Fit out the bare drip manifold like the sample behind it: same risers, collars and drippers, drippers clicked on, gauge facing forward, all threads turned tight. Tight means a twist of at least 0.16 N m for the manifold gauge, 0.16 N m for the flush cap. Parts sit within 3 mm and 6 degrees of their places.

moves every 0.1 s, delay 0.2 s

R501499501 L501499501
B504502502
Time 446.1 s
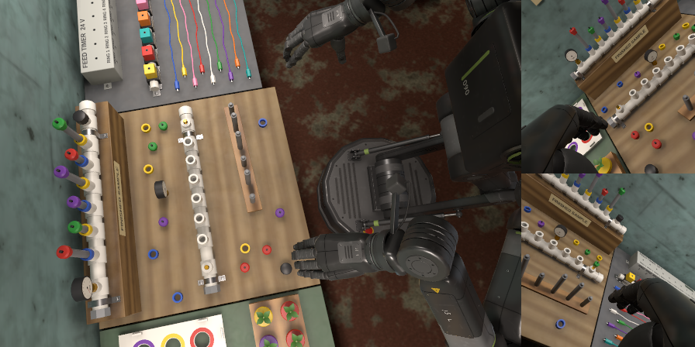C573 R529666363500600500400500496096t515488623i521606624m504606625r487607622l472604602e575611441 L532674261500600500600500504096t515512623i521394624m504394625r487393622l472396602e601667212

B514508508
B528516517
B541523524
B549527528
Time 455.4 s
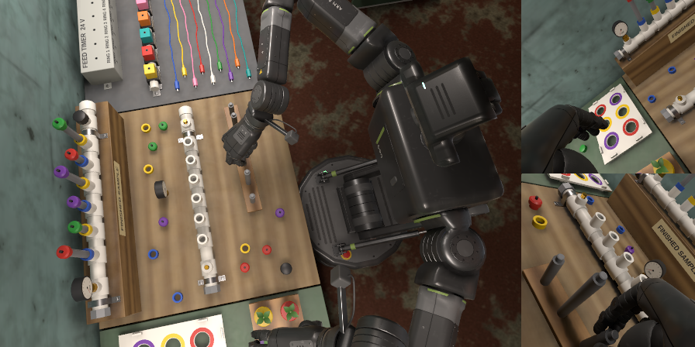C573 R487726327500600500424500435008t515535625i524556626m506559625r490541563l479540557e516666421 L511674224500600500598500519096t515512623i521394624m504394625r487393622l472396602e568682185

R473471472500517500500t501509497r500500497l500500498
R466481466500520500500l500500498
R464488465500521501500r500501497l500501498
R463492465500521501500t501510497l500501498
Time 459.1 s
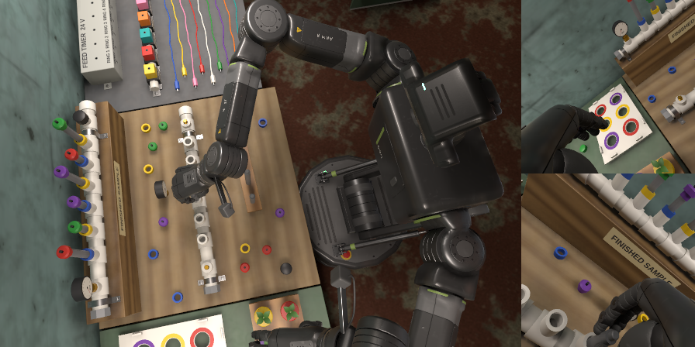C573 R456723298500600500402500481007t515535624i524555625m506558625r490543556l478542551e500661380 L511674223500600500598500519096t515512623i521394624m504394625r487393622l472396602e568682185

R501500501t500501500i500499500m500499500
Rt500499500i500501500m500501500
Rt500498500i500501500m500502500
Rt500498500i500502500m500502500
Rt500498500i500503500m500503500
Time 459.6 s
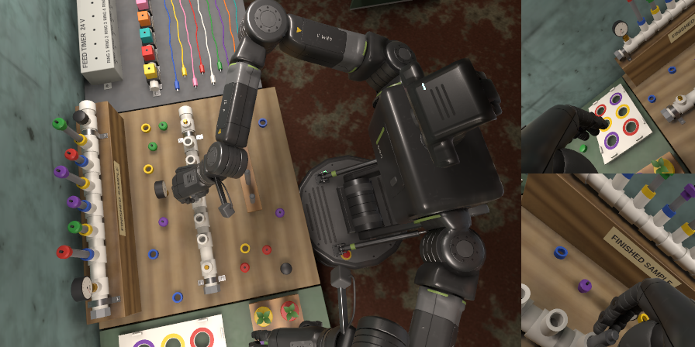C573 R456723298500600500402500481010t515533624i525557626m506559625r490543556l478542551e500661380 L511674223500600500598500519096t515512623i521394624m504394625r487393622l472396602e568682185

Rt500493500i500511500m500507500r500499502l500499502
R500493501t500494500i499510500r500497504l501498503
R500480501r500498506l501498505
R504468501500498500500m501502500r500499504l500499503e505485502
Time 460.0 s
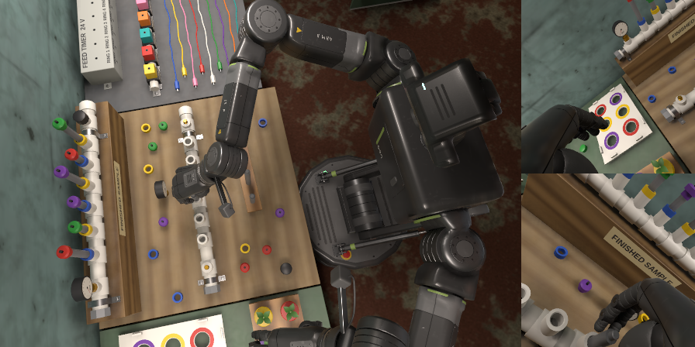C573 R456723298500600500402500481017t515530624i525561626m506563625r490543557l478542551e500661380 L511674223500600500598500519096t515512623i521394624m504394625r487393622l472396602e568682185

R512464501500495500500l500500502e508481507
R525471502500490500500t500498500i500502499m500502500r500500502l500500502e508483512
R540487503500485500500m500502500r500500502e506493521
R549499504500481500500i500501500r500500502e505498524
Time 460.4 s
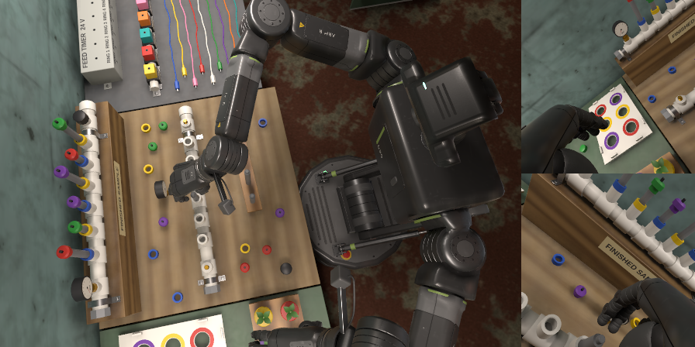C573 R458712298500600500403500477027t515526624i524568626m506568625r490540562l478540556e503655382 L511674223500600500598500519096t515512623i521394624m504394625r487393622l472396602e568682185

R553510504500479499500r500500502l501500502e503504523
R553515504500478499500r500500502e503505521
R553518503500478499500e502506517
R548520503500481500500
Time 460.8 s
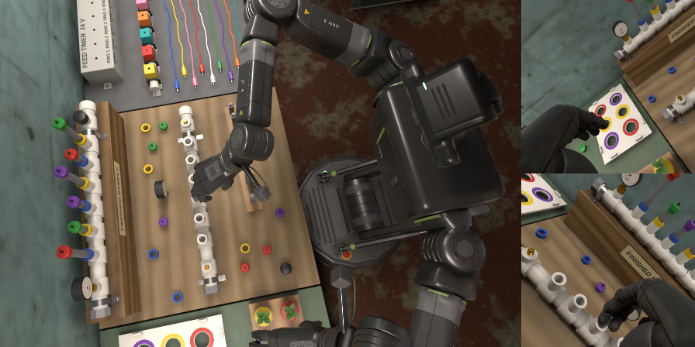C573 R476712299500600500411500454030t514524624i524570625m506570625r490540565l478539558e505655391 L511674224500600500598500519096t515512623i521394624m504394625r487393622l472396602e569682185

R536521502500487500500
R522519502500493499500
R509511502
hold
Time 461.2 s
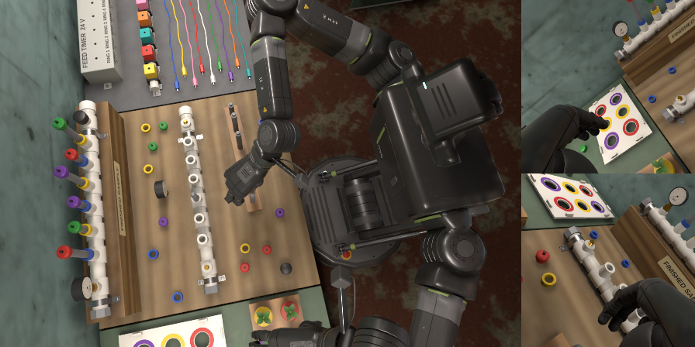C573 R492719300499600500423500436030t514524624i524569625m506570625r490540566l479539559e505657394 L511674223500600500598500519096t515512623i521394624m504394625r487393622l472396602e569682185

hold
hold
R500513501t501505500i500495500m500496500
R500526500
R501528501i500494500m500496500
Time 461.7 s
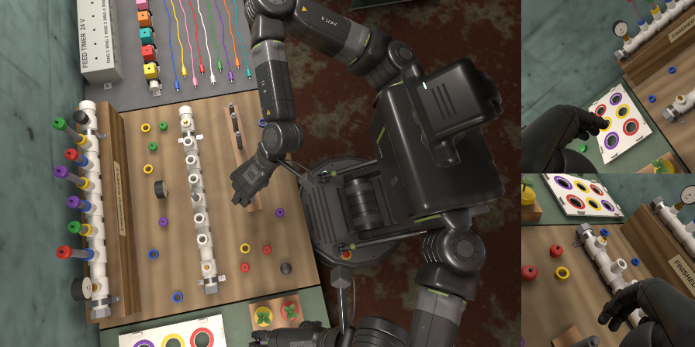C573 R494722300500600500424501435030t514524624i524569625m506570625r490540566l479539559e504659394 L511674223500600500598500519096t515512623i521394624m504394625r487393622l472396602e569682185

R501517501t500504500i500494500m500495500
Ri500494500
Rt500503500i500494500m500495500
R501499501t500504500i500494500m500495500
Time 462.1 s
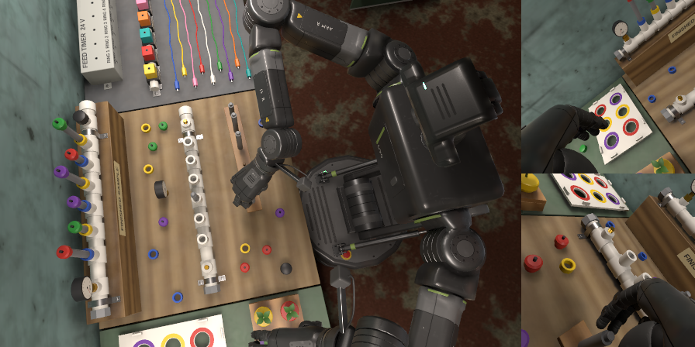C573 R494731300501600500424501435017t515530624i524561626m506564625r490540566l479539559e502664393 L511674223500600500598500519096t515512623i521394624m504394625r487393622l472396602e569682185

Rt500504500i500494500m500495500
Rt500499500i500499499m500495500
Rt500502500i499497499m500499500
Rt501507498i499496499m500499499r500500499
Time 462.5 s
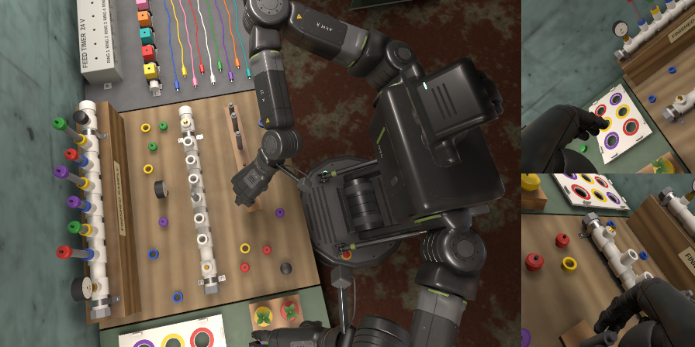C573 R494731300500600500424501435010t515533625i524557626m506559625r490540566l479539559e502664393 L511674223500600500598500519096t515512623i521394624m504394625r487393622l472396602e569682185

R501493501t501511497i499495499m500499499r500500497l500500497e502492500
R501481501m500497498l501500497
R497468499500503501500i499494498m500495498r500500497
R489459496500507501500r500500497l501501498
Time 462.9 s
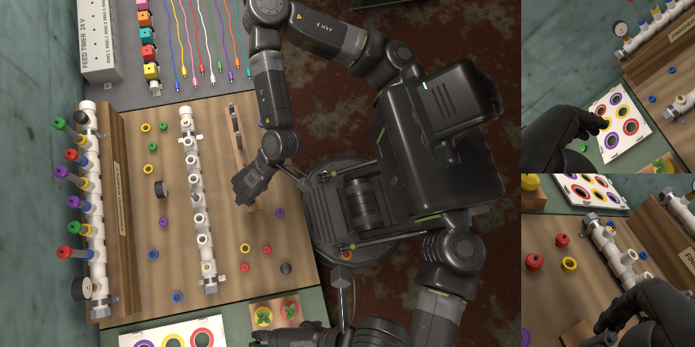C573 R494731300501600500424501435009t515533624i524556626m506559625r490541565l479539558e502664393 L511674223500600500598500519096t515512623i521394624m504394625r487393622l472396602e569682185

R479461492499513500500l500500498
R469470488500517500500t501509498r500500497l500500498e501484479
R462482485500520500500l500500498e498489472
R460488483500520500500r500501497l500501498e497493468
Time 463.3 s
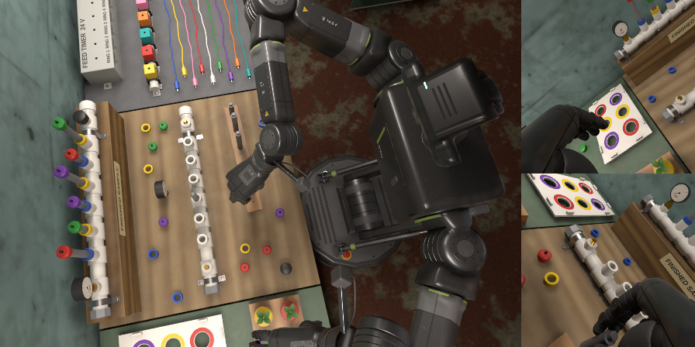C573 R488716298500600500417500444008t515534624i525555626m507558625r490540561l479540555e504655389 L511674223500600500598500519096t515512623i521394624m504394625r487393622l472396602e569682185

R458492483500520500500t501510497l500501498e496498466
R456495483500520500500t501511497i498494498m499495498r500501498l500501498e496501462
R460498485500517501500r500501498
R471506489499512501500t502512496i498493497m499494497l500501499
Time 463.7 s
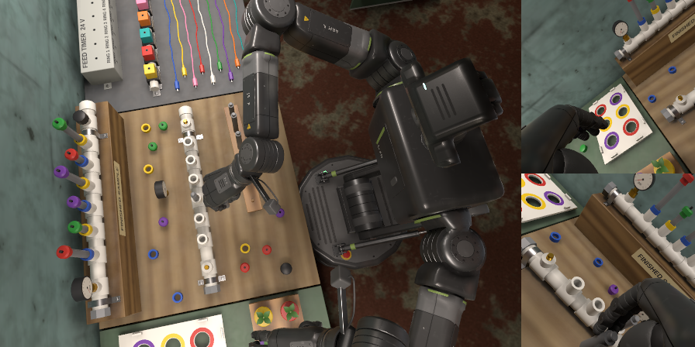C573 R475713292501600500407501464008t515534624i525555626m507558625r490541558l478541553e503653380 L511674223500600500598500519096t515512623i521394624m504394625r487393622l472396602e568682185

R483509494500506501500m500494497r500501499
R492506498r499501499
Ri498494498
R501499501499500501500
